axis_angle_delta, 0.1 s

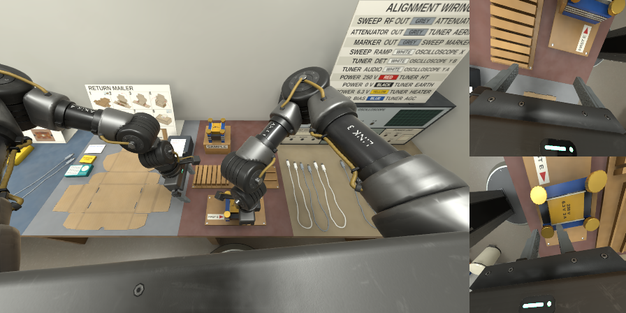R 289 -54 90, 0 0 -100, 100 -6 0, 34. L 404 151 123, -2 -21 -98, -100 8 0, 110. Base. Head -4 54. Camera 123 -6 686, 58 -5 -81, -8 -100 0

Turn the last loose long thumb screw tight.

right position: 0.1 0.1 1.4; rotation: 0.00 0.00 1.00 23.6
left position: 0.0 0.0 0.0
base: 0.0 0.0 0.0
